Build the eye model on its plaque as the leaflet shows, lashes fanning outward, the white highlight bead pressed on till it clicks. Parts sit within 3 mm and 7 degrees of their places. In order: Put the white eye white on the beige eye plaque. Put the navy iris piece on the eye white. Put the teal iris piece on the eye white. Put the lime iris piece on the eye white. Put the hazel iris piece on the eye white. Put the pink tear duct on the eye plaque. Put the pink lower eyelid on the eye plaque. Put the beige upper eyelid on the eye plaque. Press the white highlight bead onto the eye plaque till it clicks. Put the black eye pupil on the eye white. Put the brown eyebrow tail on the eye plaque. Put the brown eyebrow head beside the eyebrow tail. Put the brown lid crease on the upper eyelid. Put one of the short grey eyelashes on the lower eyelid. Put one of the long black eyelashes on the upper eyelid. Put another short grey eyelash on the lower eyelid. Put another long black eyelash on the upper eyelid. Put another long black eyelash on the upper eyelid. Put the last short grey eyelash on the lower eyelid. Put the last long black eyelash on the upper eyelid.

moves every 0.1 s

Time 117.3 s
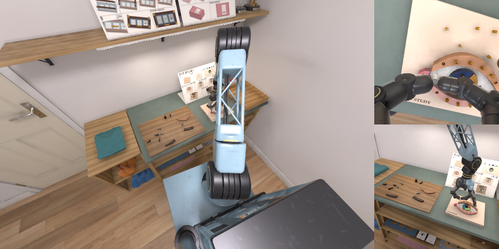C554 R569703452499600499576501565005t500483658i530597675m500511660r470599675e549548376

R533504520501496499500
R522507513
R511509508
R506507503501499500500i500498500r500498500
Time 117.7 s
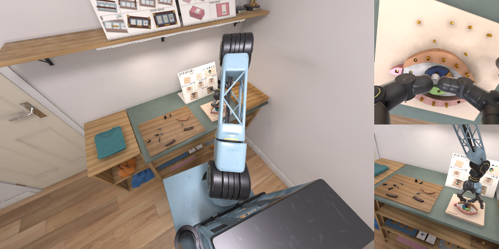C554 R578706457500600500574500567005t500483658i530596676m500512660r470598675e555553380

R502505500
Rr500498501
hold
hold
R500500500
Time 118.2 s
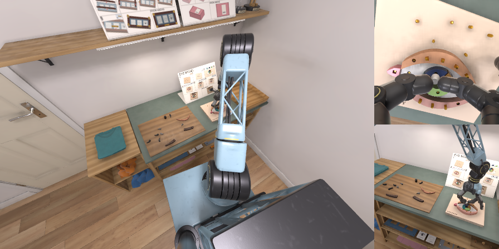C554 R578707457500600500574500568005t500483658i530594676m500512660r470596676e556554380

R500501500
R501502500499500501500
R501503500
R501504500
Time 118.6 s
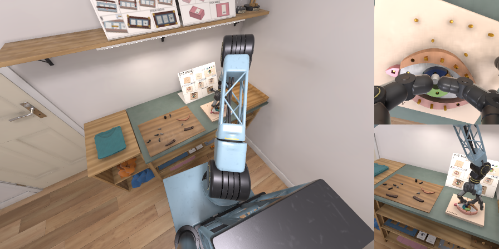C554 R578708457499600499574501567005t500483658i530594676m500512660r470596676e556555380

R500504500
R500505500
R500505500
R499504500
